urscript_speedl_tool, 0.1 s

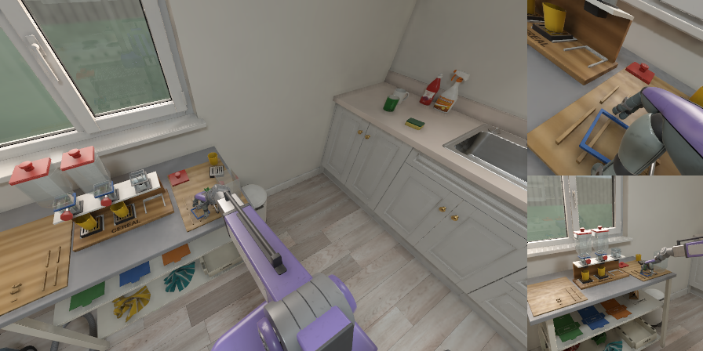R -307 847 606, -24 96 -14, -66 -5 75, 78, tips 15 1 122, 24 94 122, 7 94 123, -9 31 78, -19 32 70. Base. Camera 874, 0 71 71, 100 0 0

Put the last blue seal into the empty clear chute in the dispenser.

speedl(in_tool([0.000, 0.000, 0.000, 0.00, 0.00, 0.00]), a=5)
rq_move(41)
set_thumb([0.000, 0.000, 0.000])
set_index([0.000, 0.000, 0.000])
set_middle([0.000, 0.000, 0.000])
set_ring([0.000, 0.000, 0.000])
set_little([0.000, 0.000, 0.000])
set_base([0.000, 0.000, 0.00])
